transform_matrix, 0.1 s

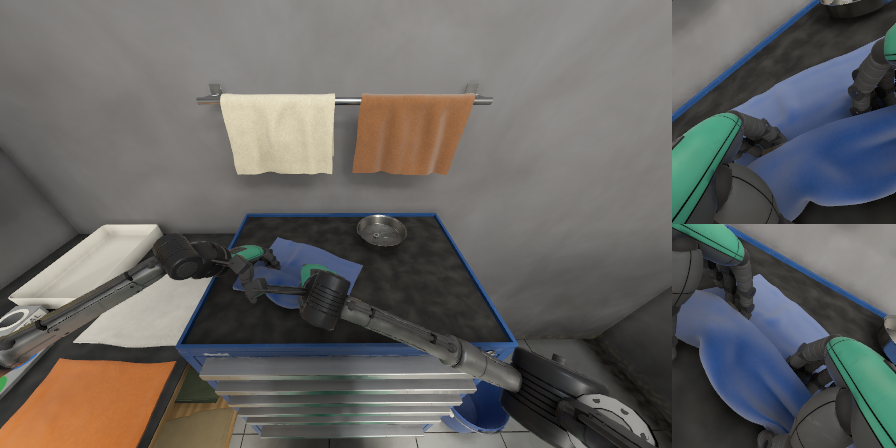R 405 71 127, 8 22 -97, 100 0 9, 54, tips 16 15 124, 21 84 125, 4 85 125, -13 79 122, -27 82 109. L 453 176 128, -1 -20 -98, -95 30 -5, 89, tips 15 4 124, 21 -98 126, 4 -102 126, -12 -102 122, -28 -102 104. Base. Head 0 36. Camera 101 0 578, 79 0 -61, 0 -100 0
right matrix: -0.020 0.996 0.084 0.405 0.975 0.000 0.224 0.071 0.223 0.086 -0.971 0.127; gripper: 0.054; thumb: 0.016 0.015 0.124; index: 0.021 0.084 0.125; middle: 0.004 0.085 0.125; ring: -0.013 0.079 0.122; little: -0.027 0.082 0.109
left matrix: -0.307 -0.952 -0.014 0.453 -0.932 0.303 -0.199 0.176 0.193 -0.048 -0.980 0.128; gripper: 0.089; thumb: 0.015 0.004 0.124; index: 0.021 -0.098 0.126; middle: 0.004 -0.102 0.126; ring: -0.012 -0.102 0.122; little: -0.028 -0.102 0.104
base: 0.000 0.000 0.000
head: -0.001 0.629

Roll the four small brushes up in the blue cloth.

right matrix: -0.009 0.994 0.113 0.404 0.975 -0.017 0.222 0.071 0.222 0.112 -0.969 0.129; gripper: 0.049; thumb: 0.016 0.019 0.124; index: 0.021 0.082 0.125; middle: 0.004 0.084 0.125; ring: -0.013 0.078 0.122
left matrix: -0.309 -0.951 -0.005 0.450 -0.932 0.303 -0.199 0.176 0.191 -0.057 -0.980 0.129; gripper: 0.068; thumb: 0.015 -0.008 0.124; index: 0.021 -0.089 0.126; middle: 0.004 -0.091 0.125; ring: -0.012 -0.090 0.122; little: -0.028 -0.093 0.108
head: -0.003 0.629
